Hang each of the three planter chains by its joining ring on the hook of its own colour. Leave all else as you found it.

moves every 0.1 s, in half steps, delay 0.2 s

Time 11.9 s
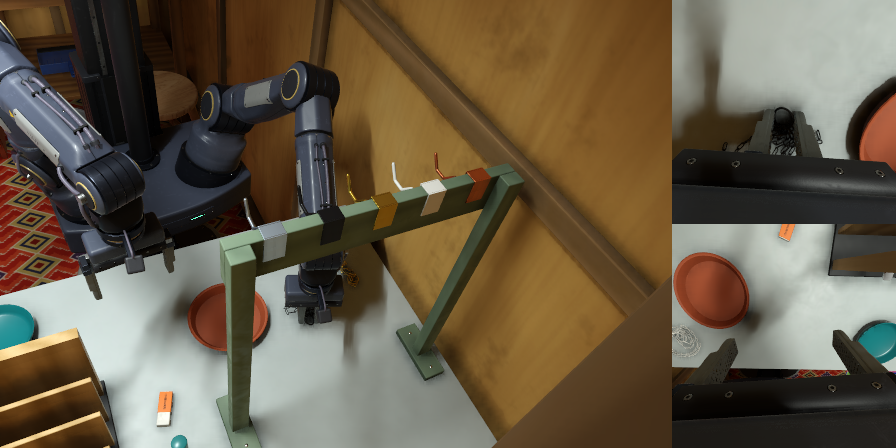C548 R440696381500600500416500446110e381623431 L519743397501600500401501490022e507649467

hold
hold
hold
hold
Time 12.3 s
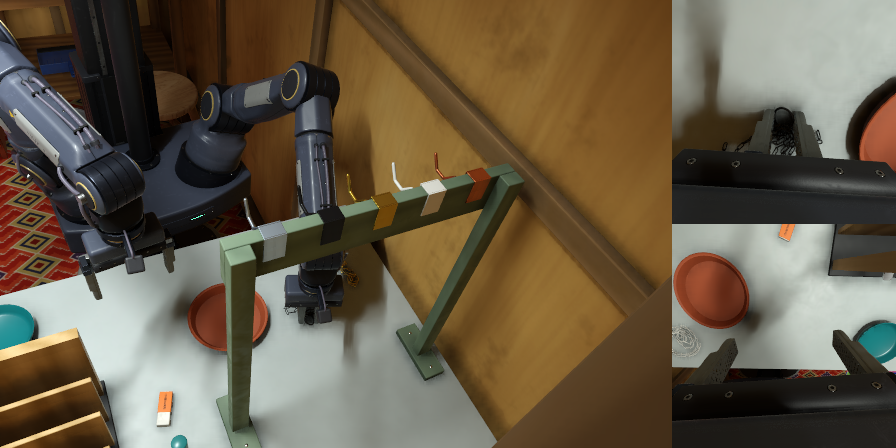C548 R440696381500600500416500446110e381623431 L519743397501600500401501490022e507649467

hold
hold
hold
hold
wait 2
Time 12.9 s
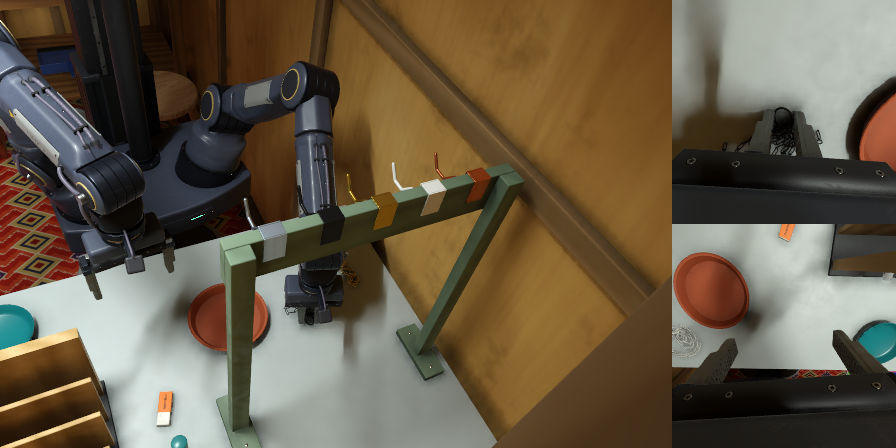C548 R440696381500600500416500446110e381623431 L519743397501600500401501490022e507649467

hold
hold
hold
hold
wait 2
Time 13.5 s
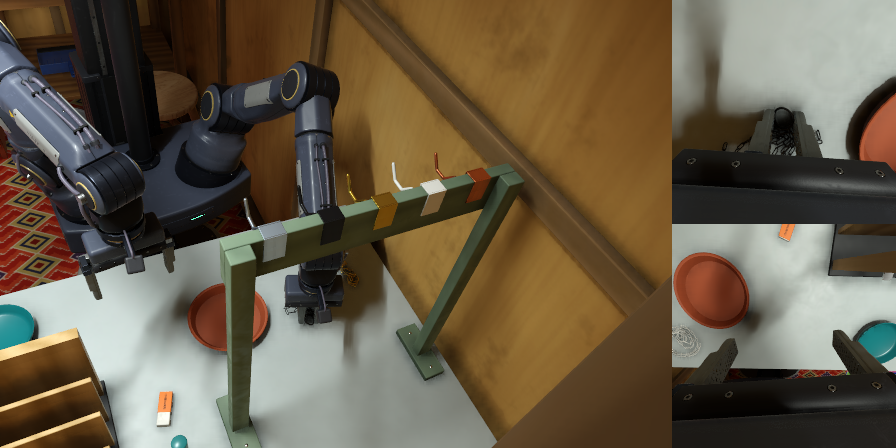C548 R440696381500600500416500446110e381623431 L519743397501600500401501490022e507649467

hold
hold
hold
hold
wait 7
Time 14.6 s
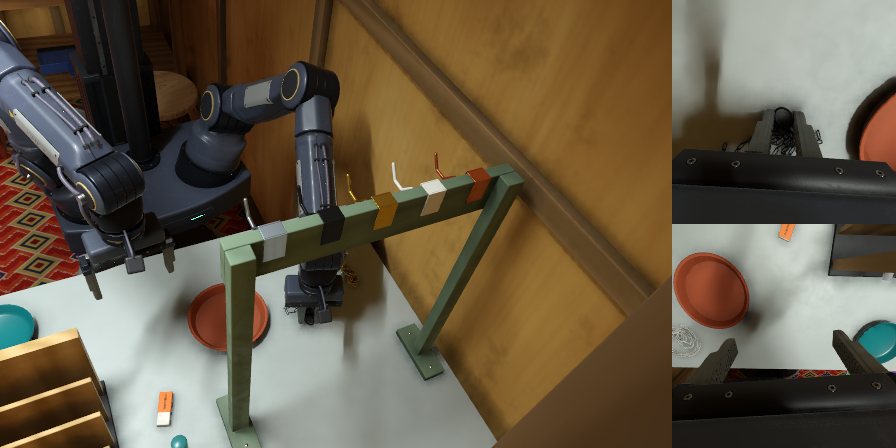C548 R440696381500600500416500446110e381623431 L519743397501600500401501490022e507649467

hold
hold
hold
hold
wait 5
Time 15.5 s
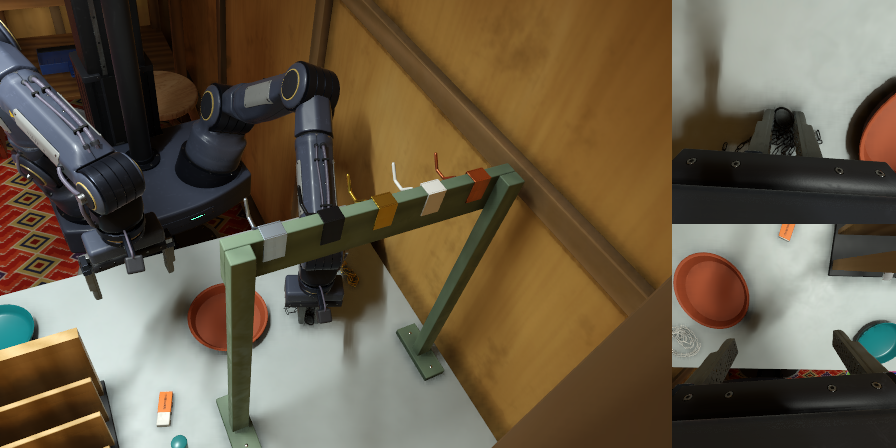C548 R440696381500600500416500446110e381623431 L519743397501600500401501490022e507649467

hold
hold
hold
hold
hold
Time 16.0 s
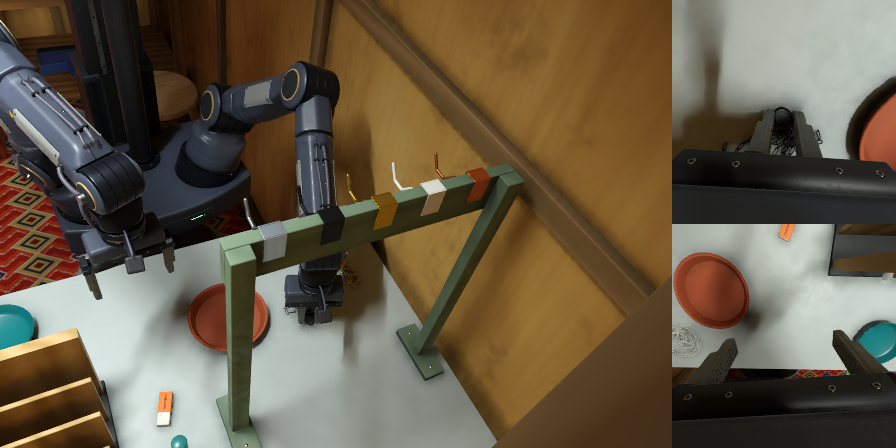C548 R440696381500600500416500446110e381623431 L519743397501600500401501490022e507649467

hold
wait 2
L499498501
hold
hold
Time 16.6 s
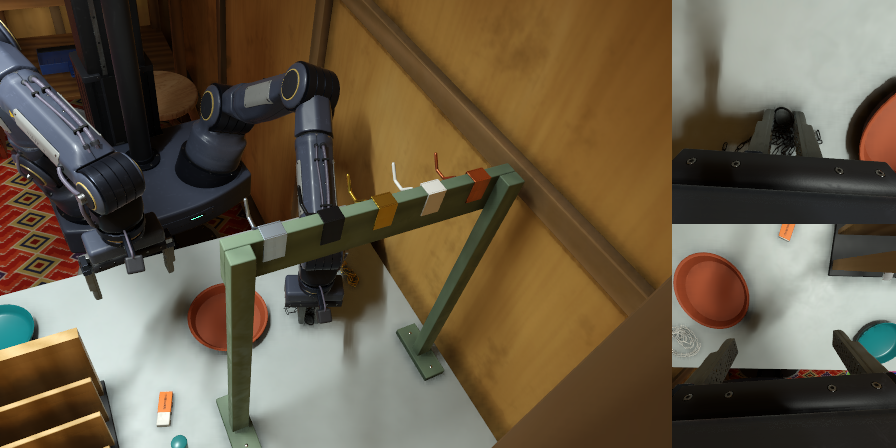C548 R440696381500600500416500446110e381623431 L519743397501600500401501490022e507649467

hold
L499500501500500500516
hold
hold
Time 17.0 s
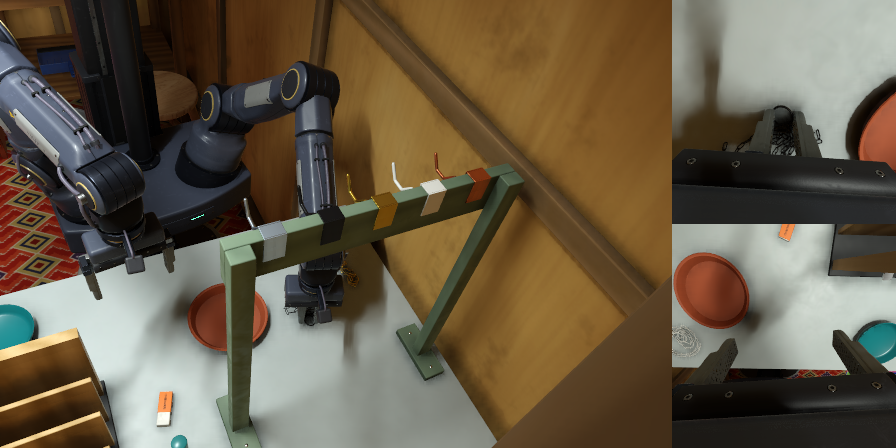C548 R440696381500600500416500446110e381623431 L519743397501600500401501490021e507649467

hold
hold
hold
hold
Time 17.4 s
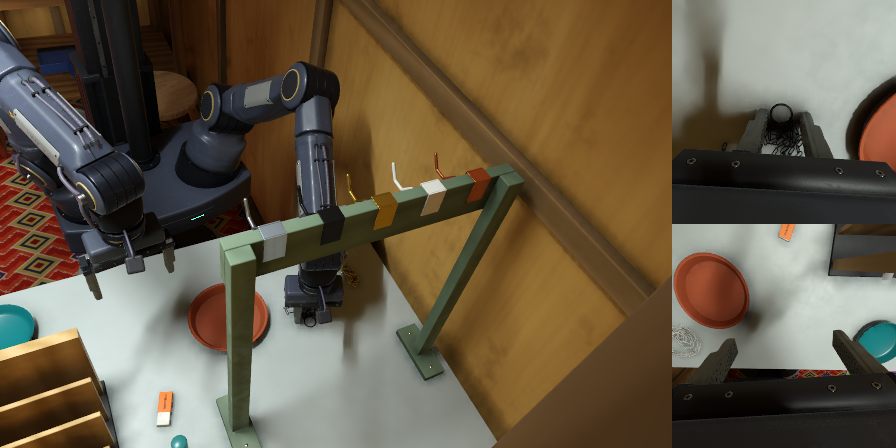C548 R440696381500600500416500446110e381623431 L518743397500600500401501490037e507649467

hold
L500502500499492501496
L503504497499484501500
L504506496500474500500
L504502496500470500500
L504504496499472501500
L504504496499480501500
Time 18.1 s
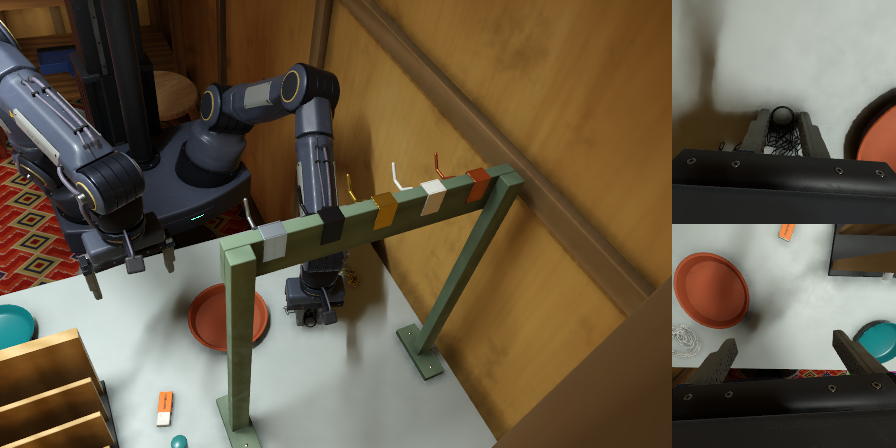C548 R440696381500600500416500446110e381623431 L519743396500600500402500480033e507649466

L501504499500488500500
hold
L500504500
hold
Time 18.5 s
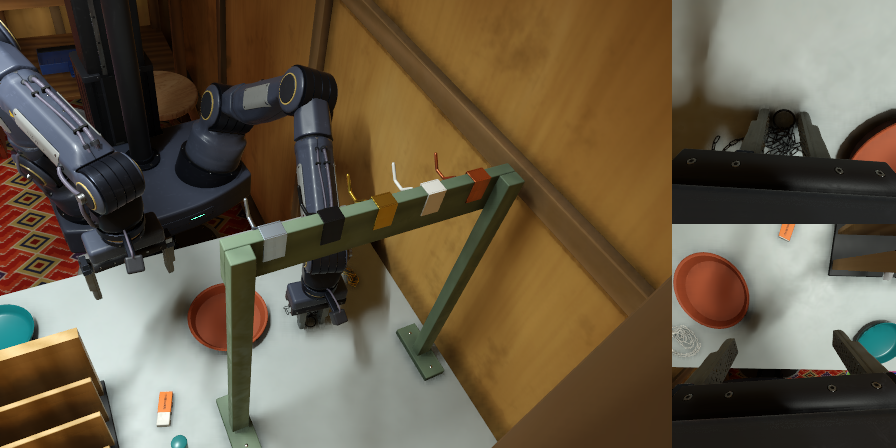C548 R440696381500600500416500446110e381623431 L520743396500600500406500465033e506650465

L500504500499502501488
hold
hold
L500504500500500500500
hold
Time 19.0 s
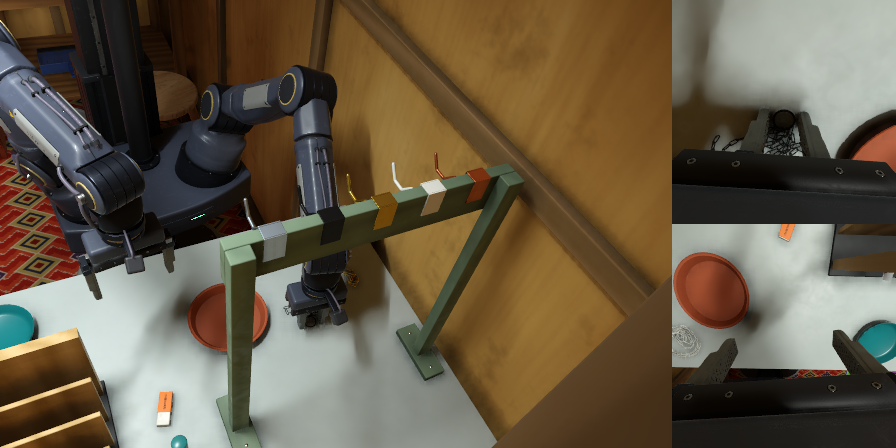C548 R440696381500600500416500446110e381623431 L520743396499600500407499465033e506650465

hold
hold
L496504502499502501494
hold
hold
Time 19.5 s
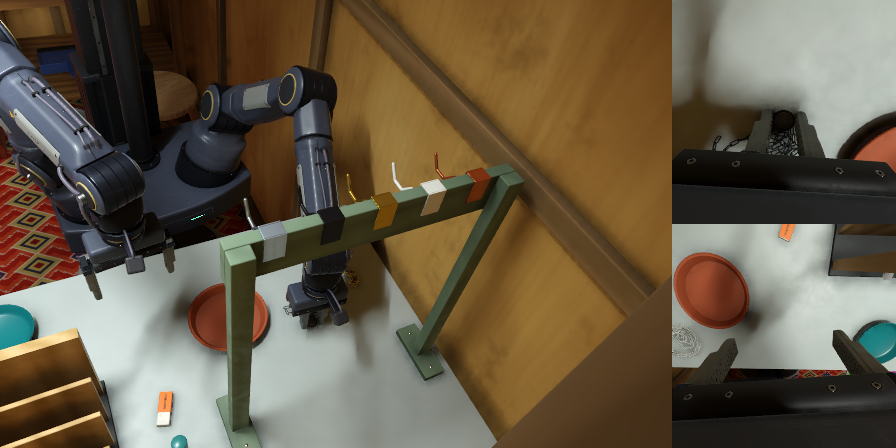C548 R440696381500600500416500446110e381623431 L520743396500600500407500464026e506650465

hold
L492478509
L486446517
L481406526499498499500
L477382530497498497500
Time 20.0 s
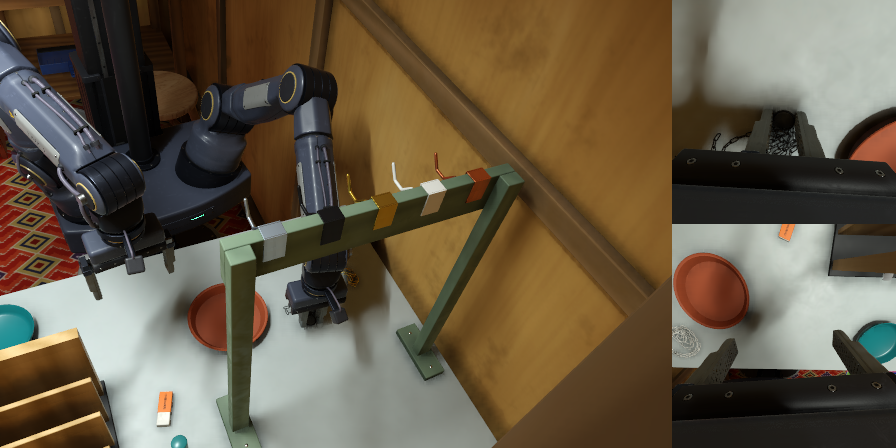C548 R440696381500600500416500446110e381623431 L519741396499600500406499465026e506649465

L472366529489498495500
L472364526480496492500
L469364518473496488500
L468360511468496484500
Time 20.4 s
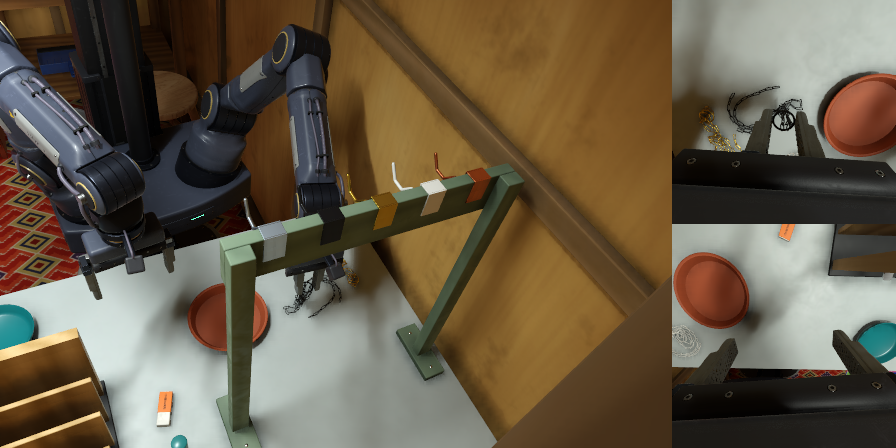C548 R440696381500600500416500446110e381623431 L515717402502600494407500463026e501637477

L466360504466496484500
L467364497463496484500
L467358488461496483500
L466358481461496483500
